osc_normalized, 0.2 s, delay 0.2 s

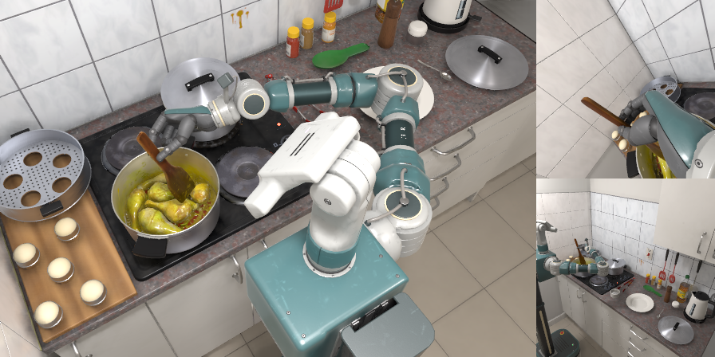R 452 124 307, -45 85 -29, 88 47 1, 2, tips 14 39 124, 24 56 125, 6 56 125, -10 43 56, -22 42 51. Base. Camera -182 248 1084, 49 -30 -82, -52 -85 -1

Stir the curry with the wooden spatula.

[-0.023, -0.006, -0.156, 0.000, 0.000, 0.000, 1.00, 0.000, 0.000, 0.000, 0.000, 0.000, 0.000, 0.000, 0.000, 0.000, 0.000, 0.000, 0.000, 0.000, 0.000, 0.000, 0.000, 0.000, 0.000]
